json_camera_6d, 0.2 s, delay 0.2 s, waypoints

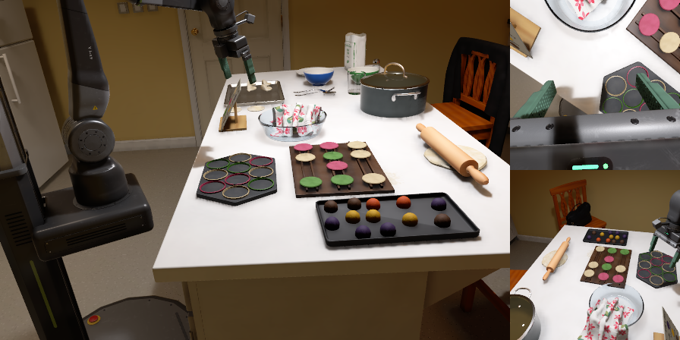R -47 -281 1230, 25 80 54, 64 28 -72, 110. Base. Camera 503, -7 -90 -42
{"arm": {"position": [-0.047, -0.281, 1.230], "rotation": [0.727, -0.526, 0.441, 0.638, 0.282, -0.716], "gripper": 0.110}, "base": [0.000, 0.000, 0.000]}

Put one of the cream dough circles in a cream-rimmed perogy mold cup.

{"arm": {"position": [-0.021, -0.287, 1.233], "rotation": [0.637, -0.626, 0.450, 0.708, 0.246, -0.662], "gripper": 0.110}, "base": [0.000, 0.000, -0.001]}
